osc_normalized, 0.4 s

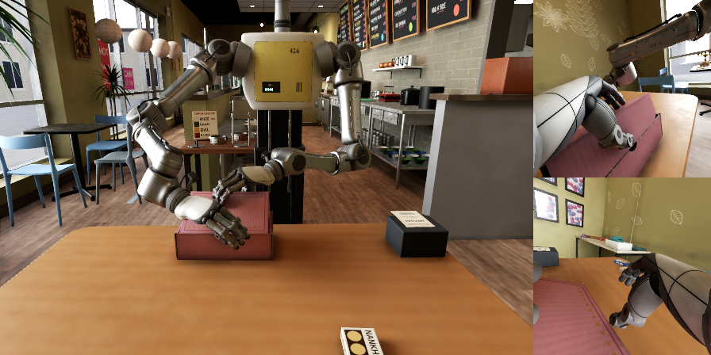R 699 -156 837, 0 62 -79, 75 52 41, 68, tips 12 9 134, 25 93 136, 7 93 135, -11 93 131. L 518 -191 870, 6 -66 -75, -72 50 -49, 61, tips 12 -12 134, 24 -90 135, 6 -89 135, -11 -89 131. Base. Camera 1420 -93 1193, -96 2 -28, 2 100 0

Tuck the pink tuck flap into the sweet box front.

[-0.048, -0.016, -0.001, 0.006, -0.009, -0.041, -0.31, 0.000, 0.000, 0.000, 0.000, 0.000, 0.000, 0.000, 0.000, 0.000, 0.000, 0.000, 0.000, 0.036, 0.011, -0.001, 0.069, 0.099, -0.072, 0.17, 0.000, 0.000, 0.000, 0.000, 0.000, 0.000, 0.003, -0.010, 0.004, 0.000, -0.006, 0.000, 0.000, 0.000, 0.000]
